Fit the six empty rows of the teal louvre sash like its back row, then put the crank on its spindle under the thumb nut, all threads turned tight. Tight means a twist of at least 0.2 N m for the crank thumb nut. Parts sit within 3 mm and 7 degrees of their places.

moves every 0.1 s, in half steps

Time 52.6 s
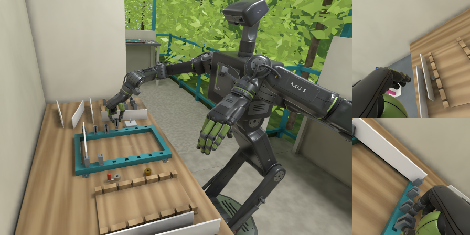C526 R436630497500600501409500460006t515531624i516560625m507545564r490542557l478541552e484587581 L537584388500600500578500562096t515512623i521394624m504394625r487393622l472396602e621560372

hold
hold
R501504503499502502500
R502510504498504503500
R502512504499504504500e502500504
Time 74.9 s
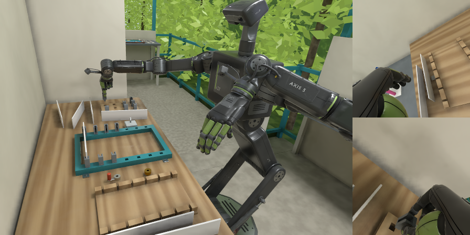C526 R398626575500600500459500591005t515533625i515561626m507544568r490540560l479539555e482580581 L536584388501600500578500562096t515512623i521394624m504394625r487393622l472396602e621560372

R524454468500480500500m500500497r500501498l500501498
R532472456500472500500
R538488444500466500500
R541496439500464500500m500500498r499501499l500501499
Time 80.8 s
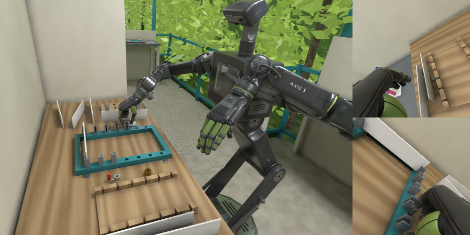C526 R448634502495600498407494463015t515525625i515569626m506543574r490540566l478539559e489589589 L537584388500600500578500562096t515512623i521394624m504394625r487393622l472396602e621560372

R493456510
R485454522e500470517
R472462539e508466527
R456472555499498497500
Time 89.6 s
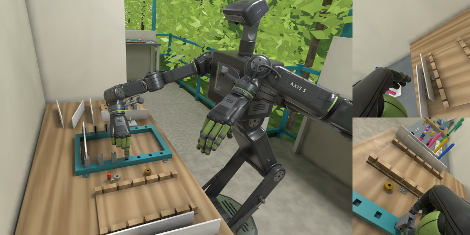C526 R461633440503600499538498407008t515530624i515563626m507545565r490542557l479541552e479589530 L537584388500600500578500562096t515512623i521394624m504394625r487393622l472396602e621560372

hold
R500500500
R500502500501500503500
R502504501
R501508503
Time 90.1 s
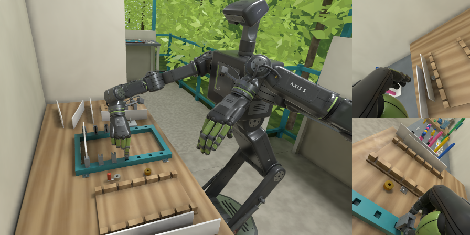C526 R461633440502600499538499408008t515530624i515563626m507545565r490542557l479541552e479589530 L537584388500600500578500562096t515512623i521394624m504394625r487393622l472396602e621560372

R501518503
R502522501
R502516501
hold
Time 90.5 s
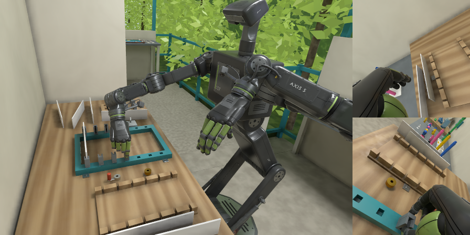C526 R461637440502600499538499408008t515530624i515563626m507545565r490542557l479541552e480591530 L537584388500600500578500562096t515512623i521394624m504394625r487393622l472396602e621560372

hold
Rt501505499i501494498r500501500
Rt500502500i500498500r500501500
Rt500499500i500501500r500499500
Rt500497500i500503500r500499500
Rt500495500i500505500
Rt500494500i500507500m500500502r500500503l500498502
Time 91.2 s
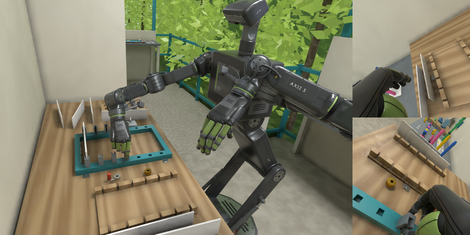C526 R461637440502600499538499408013t515527625i515566626m507545565r490541558l479541552e480591530 L537584388500600500578500562096t515512623i521394624m504394625r487393622l472396602e621560372

Rt501496500i500505500m500499507r500500504l500498503
Ri500502500r500499503l501498503
Rm499499506r500500502l501498503
Rr500500502
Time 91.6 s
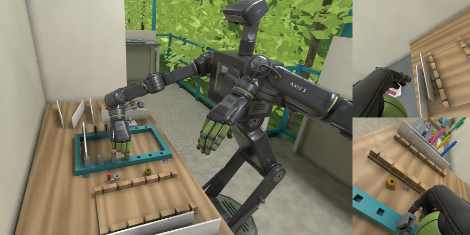C526 R461637440502600499538499407018t515523625i515571626m507544572r490541561l479539556e480591530 L537584388500600500578500562096t515512623i521394624m504394625r487393622l472396602e621560372

Rm500500502r500500502l500500502
R501492503r500500502
R501484503t500501500m500500501r500500502
R501470503r500500502l500500501
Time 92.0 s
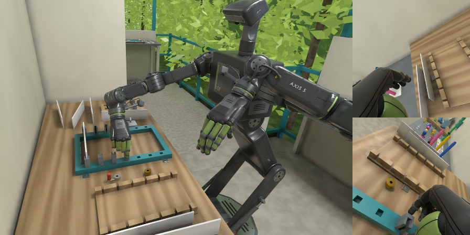C526 R461635440502600499538499407018t515524625i515571626m506543574r490541564l479538558e479590530 L537584388500600500578500562096t515512623i521394624m504394625r487393622l472396602e621560372

R500460507l500500501
R497454522r500500502
R494456542l500501501e484478538
R488466564
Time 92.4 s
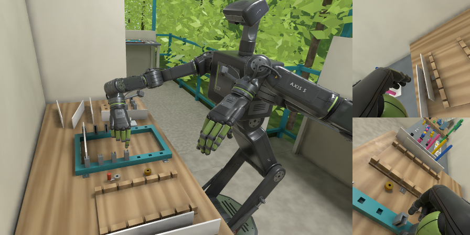C526 R460626446502600499538499407017t515524625i515571626m506543574r491541566l479539559e477586535 L537584388500600500578500562096t515512623i521394624m504394625r487393622l472396602e621560372

R485478584500498500500
R480490598
R478496604
R479498606
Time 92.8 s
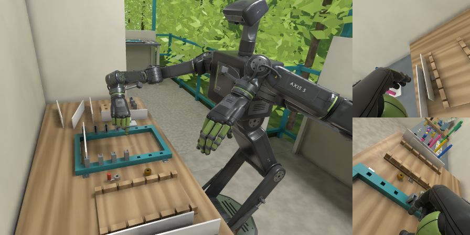C526 R455624467502600499538499408017t515524625i515570626m506543574r490541566l479539559e476586552 L536584388500600500578500562096t515512623i521394624m504394625r487393622l472396602e622560372

R479498606e509494583
R479498606502500501500
R479498606
R479498606
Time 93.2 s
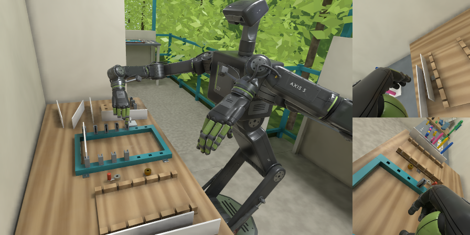C526 R450624490501600500538499408017t515524625i515570626m506543574r490541566l479539559e479585571 L537584388500600500578500562096t515512623i521394624m504394625r487393622l472396602e621560372

R479500606500498500500
R479498606
R479498606e523480559
R479500606502500501500e524480554
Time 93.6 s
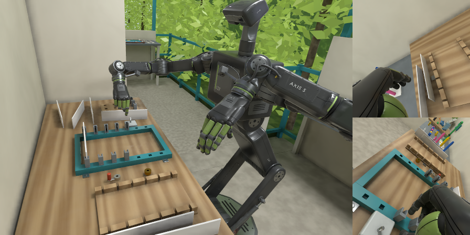C526 R444624514501600500539499408017t515524625i515570626m506543574r490541566l479539559e485583585 L537584388500600500578500562096t515512623i521394624m504394625r487393622l472396602e621560372

R477498605
R477498605
R480498605
R480498605501498503500
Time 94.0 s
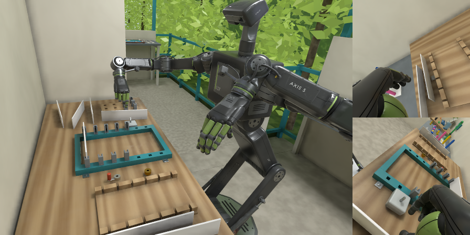C526 R439624537501600500539500408017t515524625i515570626m506543574r490541566l479539559e490580594 L536584388500600500578500562096t515512623i521394624m504394625r487393622l472396602e621560372

R478500604
R479506599
R481512589
R485516569
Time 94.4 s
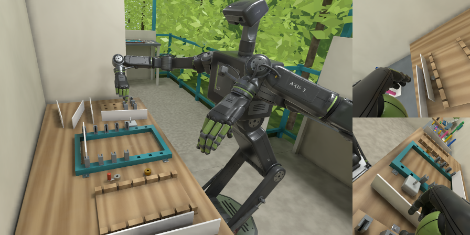C526 R434626557500600500540499408017t515524625i515570626m506543574r490541566l479539559e493579598 L536584389500600500578500562096t515512623i521394624m504394625r487393622l472396602e621560372

R490520547502500501500
R496520524e502498501
R501518510e502500501
R501510503
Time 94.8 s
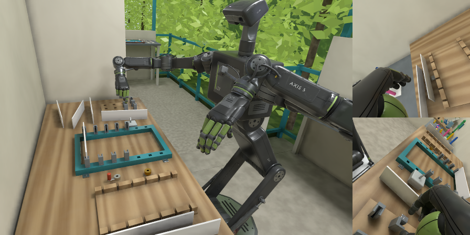C526 R433630562500600500540500408017t515524625i515570626m506543574r490541566l479539559e493579598 L536584388500600500578500562096t515512623i521394624m504394625r487393622l472396602e621560372

hold
hold
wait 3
R499498497
hold
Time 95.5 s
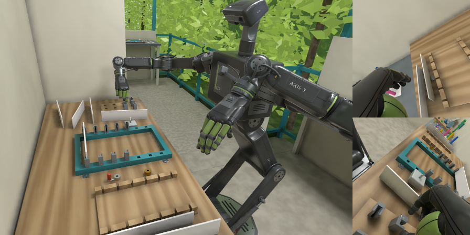C526 R433630562500600500540500408017t515524625i515570626m506543574r490541566l479539559e492579598 L537584388500600500578500562096t515512623i521394624m504394625r487393622l472396602e621560372

hold
hold
R504508501i500498500
R506516499
R504526501
